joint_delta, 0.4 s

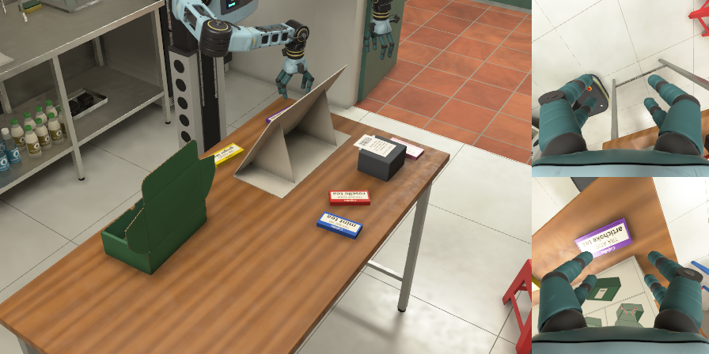R joints 83 33 -98 106 81 -80 14, 422 -78 895, 0 0 -100, 49 87 0, 71, tips 19 -44 131, 19 44 131, -19 44 131, -19 -44 131. L joints 94 62 -110 87 -87 69 1, 516 362 897, 6 -3 -100, 92 -39 7, 72, tips 19 44 131, 19 -44 131, -19 -43 131, -19 44 131. Torso joints 716. Base. Camera 1484 -1675 1984, -47 64 -61, 80 59 0

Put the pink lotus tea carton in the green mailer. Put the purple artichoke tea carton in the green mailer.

R500498500497501500499501t500500500i500500500m500500500r500500500 L499498500496501500498501t500500500i500500500m500500500r500500500 B510536443
